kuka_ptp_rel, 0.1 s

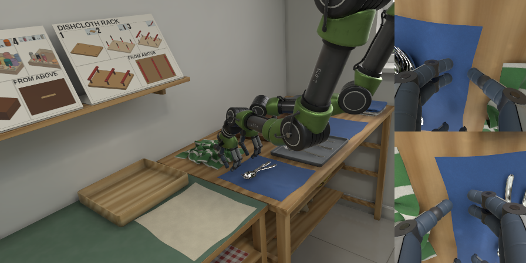R joints -18 15 74 -14 -53 -157, 601 -74 35, -3 0 -100, -100 0 3, 21, tips 0 -19 146, 12 18 147, -12 18 147. L joints -19 16 73 -14 -53 -156, 602 66 36, -3 0 -100, 100 0 -3, 20, tips 0 19 146, 12 -18 147, -12 -18 147. Torso joints 714. Base. Camera -179 923 635, 70 -62 -35, -69 -71 -12

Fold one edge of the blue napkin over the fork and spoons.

R: PTP_REL {A1 -0.04, A2 0.03, A3 -0.50, A4 -0.12, A5 0.44, A6 0.19}
R: GRIP(20.7)
L: PTP_REL {A1 0.00, A2 -0.05, A3 -0.39, A4 -0.09, A5 0.43, A6 0.15}
L: GRIP(20.0)
